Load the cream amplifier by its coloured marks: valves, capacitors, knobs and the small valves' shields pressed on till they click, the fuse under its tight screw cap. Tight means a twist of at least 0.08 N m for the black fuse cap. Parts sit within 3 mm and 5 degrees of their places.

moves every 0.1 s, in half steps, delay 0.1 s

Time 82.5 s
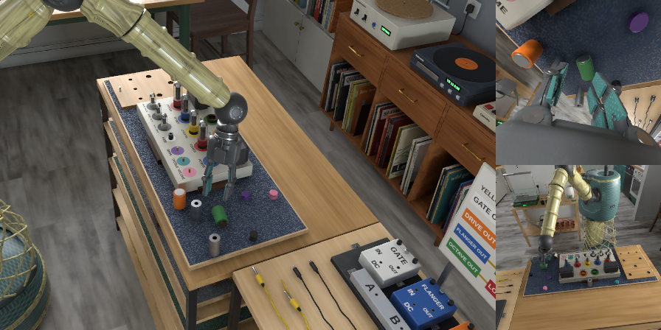C542 R496749495491592461598500479045e408619515

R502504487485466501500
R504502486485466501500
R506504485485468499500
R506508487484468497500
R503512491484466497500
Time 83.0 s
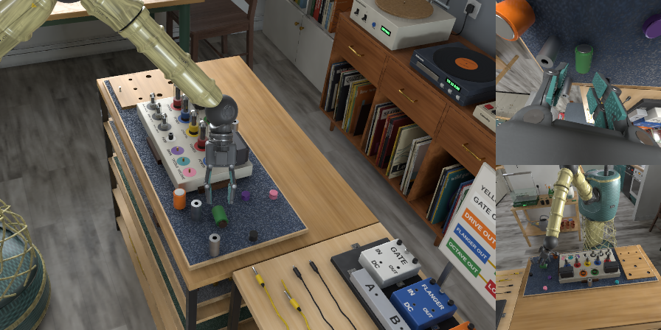C542 R498750490506585448599500511045e407618523

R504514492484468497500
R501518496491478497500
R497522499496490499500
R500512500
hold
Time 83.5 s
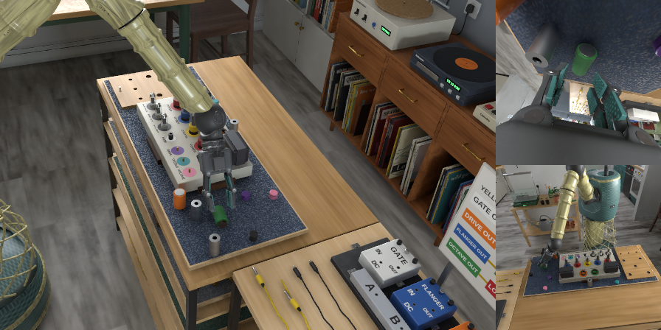C542 R498755489518580443595501531045e407620533

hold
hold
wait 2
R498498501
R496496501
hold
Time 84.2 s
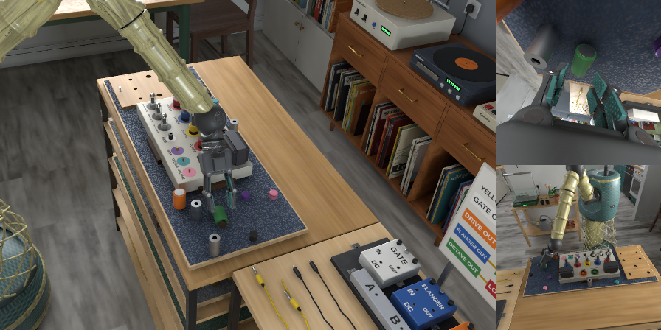C542 R499755489518580443595501531045e407620533

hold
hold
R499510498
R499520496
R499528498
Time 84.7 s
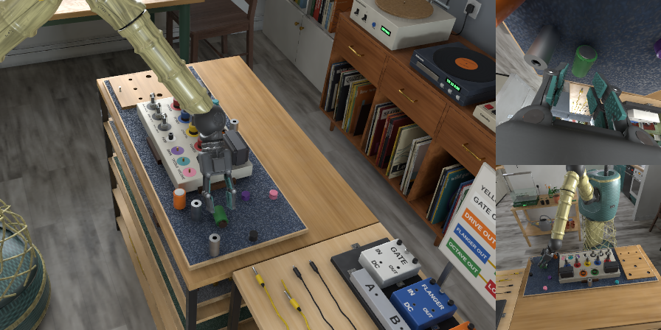C542 R498757489518580443595501530045e408620534

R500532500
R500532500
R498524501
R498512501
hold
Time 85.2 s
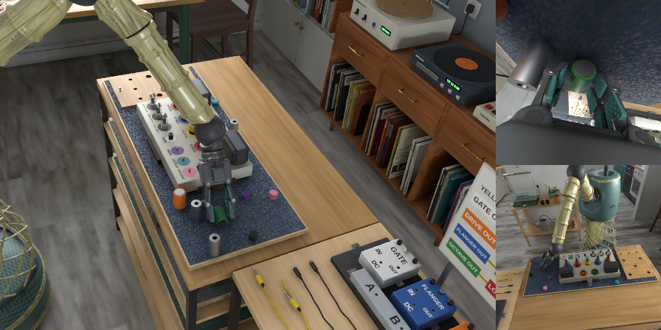C542 R499765488518580443595501530045e412626536

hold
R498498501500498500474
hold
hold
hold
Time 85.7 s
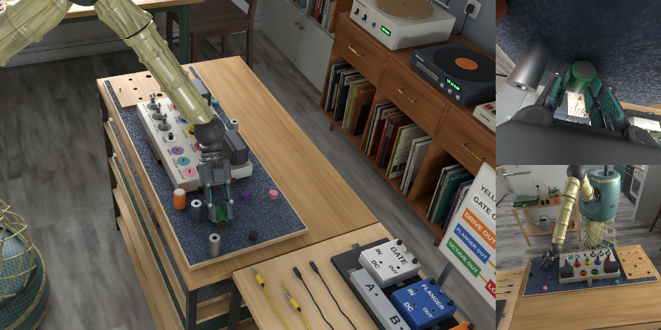C542 R499765488518580443595501531033e412626536

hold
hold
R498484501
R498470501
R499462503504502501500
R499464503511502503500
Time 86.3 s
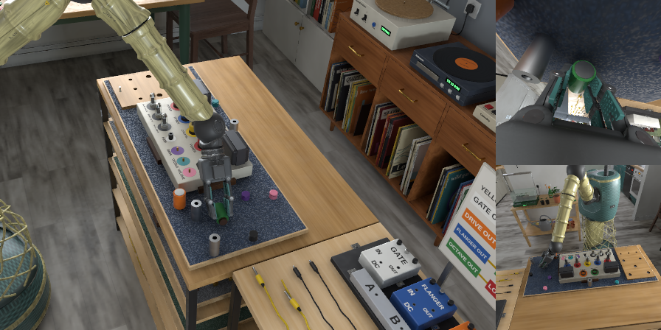C542 R499761488518580443595501531033e410624535

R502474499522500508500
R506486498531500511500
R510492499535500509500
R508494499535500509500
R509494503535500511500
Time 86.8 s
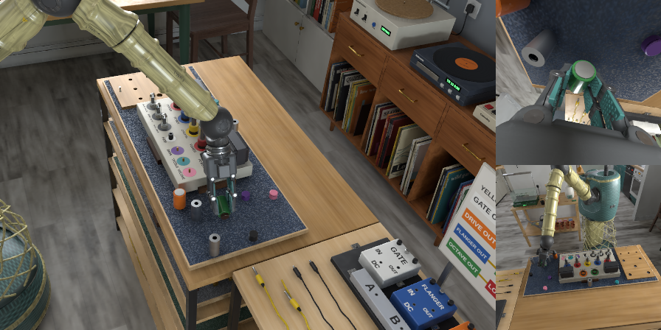C542 R500756489511593465595500531033e406619507

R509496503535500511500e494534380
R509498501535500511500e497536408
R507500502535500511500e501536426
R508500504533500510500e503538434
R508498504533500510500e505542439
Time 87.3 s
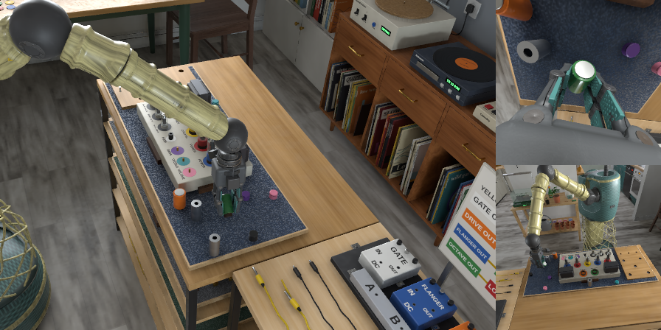C542 R503756489500600498595500531033e405627478

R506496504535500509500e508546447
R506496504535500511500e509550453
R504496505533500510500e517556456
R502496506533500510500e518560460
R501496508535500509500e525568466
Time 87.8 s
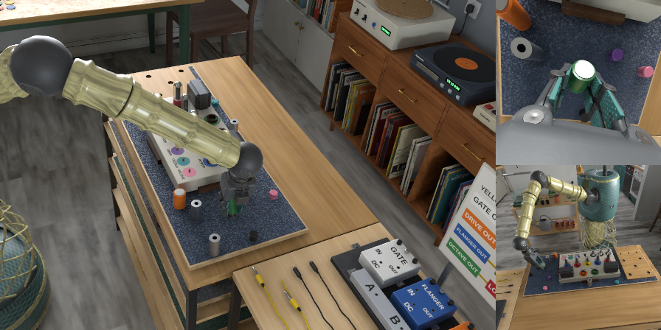C542 R506756489490595530595501531033e406637464

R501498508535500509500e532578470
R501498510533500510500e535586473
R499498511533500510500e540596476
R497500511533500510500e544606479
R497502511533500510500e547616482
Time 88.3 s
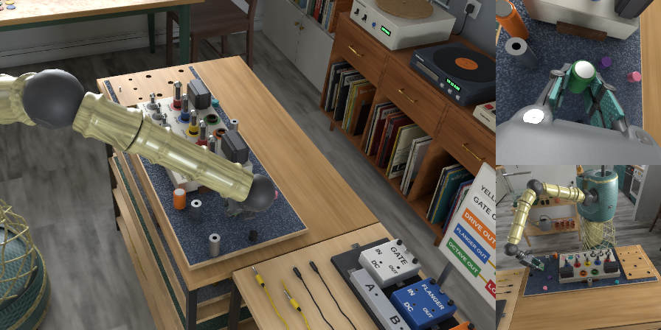C542 R509758490481578559595500531033e409647458

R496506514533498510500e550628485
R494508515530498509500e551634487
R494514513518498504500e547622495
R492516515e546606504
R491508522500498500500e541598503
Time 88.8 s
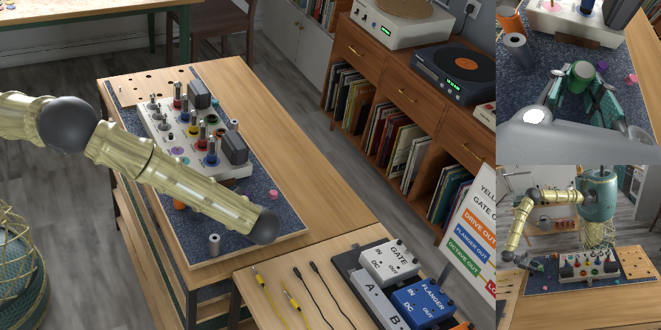C542 R510762488476560576595500530033e413658456

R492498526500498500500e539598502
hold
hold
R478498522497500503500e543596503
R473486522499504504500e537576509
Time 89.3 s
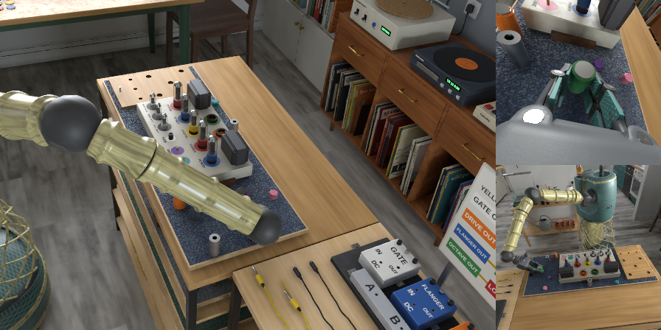C542 R512760488478560577596498529033e413656457

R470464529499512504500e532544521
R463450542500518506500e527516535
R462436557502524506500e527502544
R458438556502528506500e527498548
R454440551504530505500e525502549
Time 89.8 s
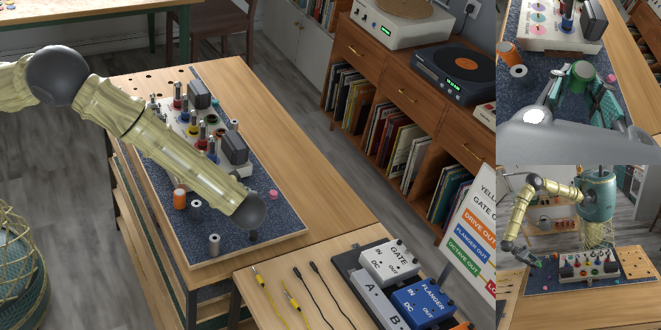C542 R510745489496561579600498507033e405634468

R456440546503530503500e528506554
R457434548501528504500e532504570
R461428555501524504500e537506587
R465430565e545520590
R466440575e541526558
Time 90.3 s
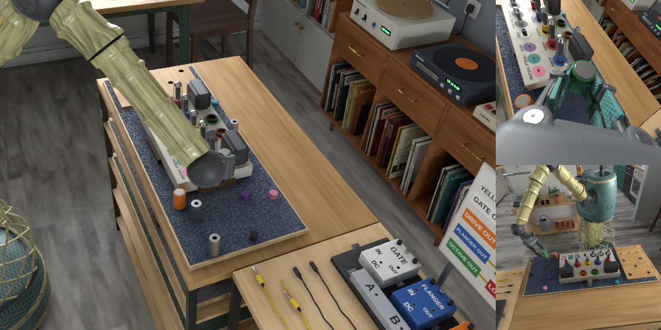C542 R497725501516561578598500480033e394608498

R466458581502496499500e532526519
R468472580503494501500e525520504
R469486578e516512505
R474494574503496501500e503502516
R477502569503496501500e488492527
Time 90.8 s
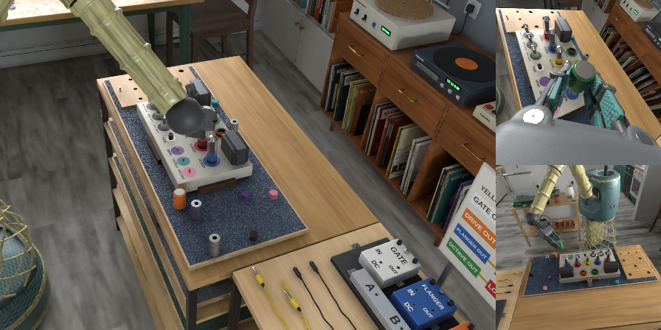C542 R483712528514561578599499483033e388601517

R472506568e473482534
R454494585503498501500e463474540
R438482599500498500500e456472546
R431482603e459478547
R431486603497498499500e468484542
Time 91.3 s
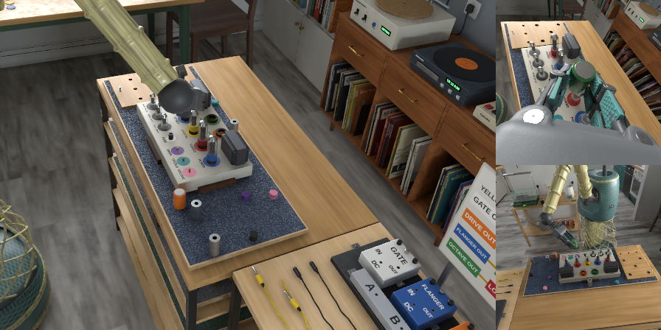C542 R473712550512560579599501485033e379595528

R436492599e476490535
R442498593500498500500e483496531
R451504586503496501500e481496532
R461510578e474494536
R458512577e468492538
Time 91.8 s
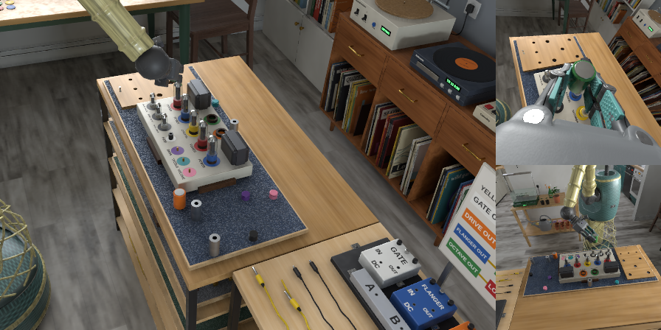C542 R456710578511561579599500487033e367590542

R446502590500498500500e461490540
R439496596e456492544
R439498594500498500500e458496546
R446500590e460496545
R450506584e460498543
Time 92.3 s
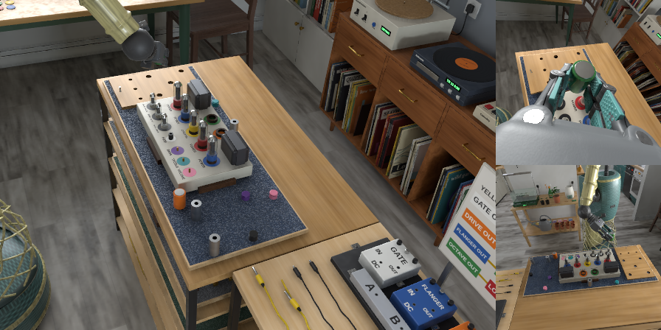C542 R441711603509561579599500488033e355588554

R447510587500498500500e460502545
R442512591e465506547
R448524589502498499500e475510551
R454538583502498499500e486518553
R460556577e498526558
